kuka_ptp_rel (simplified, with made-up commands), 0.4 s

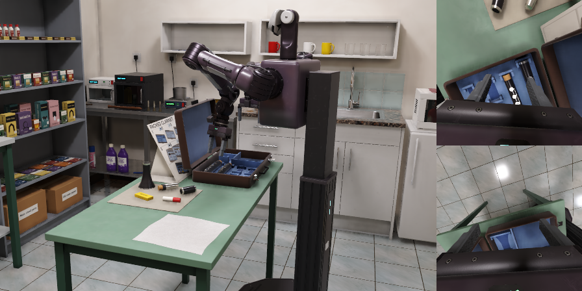R joints 132 72 -139 99 -80 10 22, 439 -443 212, 0 0 -100, -100 0 0, 110. L joints 111 5 -122 116 -69 7 91, 358 66 144, 7 25 -97, 97 -24 1, 65. Torso joints 801. Base. Camera -649 1787 650, 49 -84 -23, -86 -50 2

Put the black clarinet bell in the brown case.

R: PTP_REL {A1 0.08, A2 0.02, A3 0.02, A4 -0.01, A5 -0.10, A6 0.03, A7 -0.03}
L: PTP_REL {A1 3.38, A2 -0.08, A3 -5.74, A4 4.30, A5 -0.69, A6 -6.48, A7 -11.18}
